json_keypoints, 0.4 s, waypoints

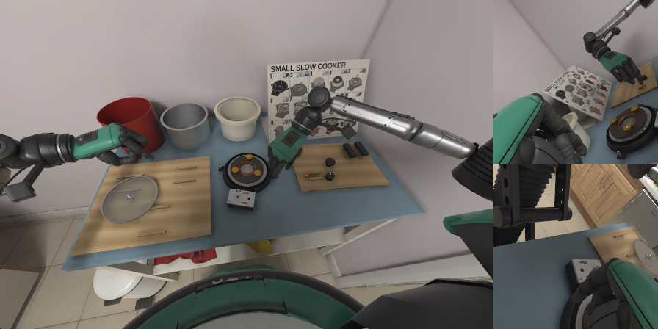R 384 -175 97, 0 0 -100, -52 85 0, 23, tips 15 21 125, 15 74 126, 6 43 74, -10 40 66, -21 39 60. L 418 191 189, 18 -54 -82, -26 78 -57, 0, tips 21 -44 80, 18 -48 124, 6 -43 74, -10 -40 66, -22 -39 60. Base. Head -9 48. Camera 102 -12 515, 61 -10 -79, -16 -99 1
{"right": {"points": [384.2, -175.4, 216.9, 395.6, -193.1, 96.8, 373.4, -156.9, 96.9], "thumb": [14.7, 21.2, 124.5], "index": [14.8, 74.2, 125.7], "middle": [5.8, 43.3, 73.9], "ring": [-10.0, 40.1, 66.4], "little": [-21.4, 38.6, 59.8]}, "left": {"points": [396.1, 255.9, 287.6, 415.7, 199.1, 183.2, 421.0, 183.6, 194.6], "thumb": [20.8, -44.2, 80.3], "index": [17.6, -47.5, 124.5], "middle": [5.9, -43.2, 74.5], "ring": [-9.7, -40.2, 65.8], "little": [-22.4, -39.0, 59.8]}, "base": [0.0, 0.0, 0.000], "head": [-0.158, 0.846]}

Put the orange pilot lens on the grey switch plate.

{"right": {"points": [412.0, -269.2, 217.7, 413.0, -286.7, 97.7, 411.0, -251.4, 97.8], "thumb": [15.2, 24.1, 124.1], "index": [14.5, 69.6, 125.3], "middle": [5.9, 43.2, 74.8], "ring": [-10.0, 40.1, 65.4], "little": [-21.4, 39.6, 59.8]}, "left": {"points": [396.1, 255.7, 287.3, 415.6, 199.0, 182.9, 420.8, 183.4, 194.2], "thumb": [20.7, -44.3, 80.3], "index": [17.5, -47.5, 124.4], "middle": [6.7, -43.0, 74.4], "ring": [-9.7, -40.2, 65.7], "little": [-22.4, -39.0, 59.7]}, "base": [0.1, -0.1, -0.001]}
